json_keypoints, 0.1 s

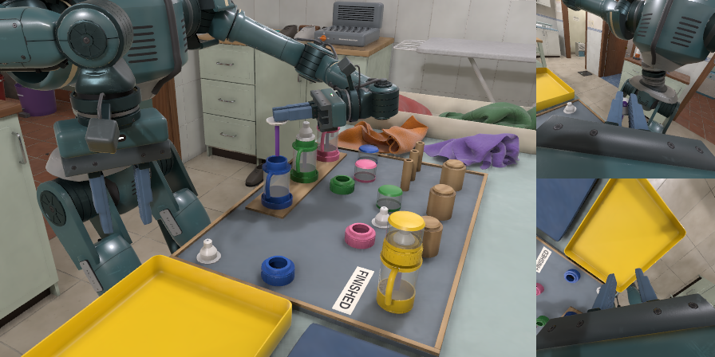R 381 -384 1015, 0 0 -100, -56 -83 0, 34. L 356 58 1013, -82 -56 -10, -57 82 0, 11. Base. Camera 755 -716 1291, -43 79 -43, 88 48 0
{"right": {"points": [381.3, -384.7, 1135.1, 396.0, -362.0, 1015.1, 365.6, -406.6, 1015.1]}, "left": {"points": [454.4, 125.3, 1024.2, 347.2, 70.3, 1012.6, 364.7, 44.9, 1012.5]}, "base": [0.0, 0.0, 0.000]}

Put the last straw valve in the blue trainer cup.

{"left": {"points": [454.3, 125.3, 997.5, 348.4, 68.6, 985.6, 363.5, 46.6, 985.5]}, "base": [-0.1, 0.1, 0.000]}
